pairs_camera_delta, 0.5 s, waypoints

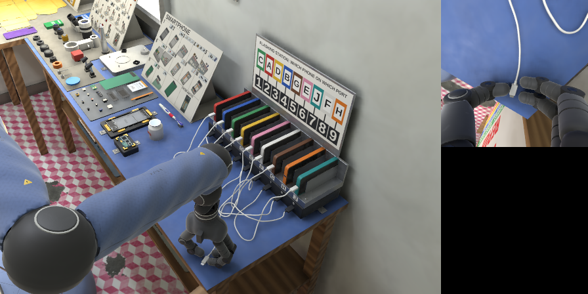R -37 305 1157, -1 77 63, 93 24 -28, 16, tips 0 -20 158, 15 18 160, -15 19 160. Base. Camera 1001, 1 -75 -66

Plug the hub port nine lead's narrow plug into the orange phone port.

position x=+0 y=+4 z=+3 rotation rx=+0.0 ry=+0.0 rz=+0.0 grip=-6 thumb thumb_x=+0 thumb_y=+5 thumb_z=+0 index index_x=+0 index_y=-5 index_z=+0 middle middle_x=+0 middle_y=-5 middle_z=+0 | base forward=+0 left=+0 turn_left=+0.0
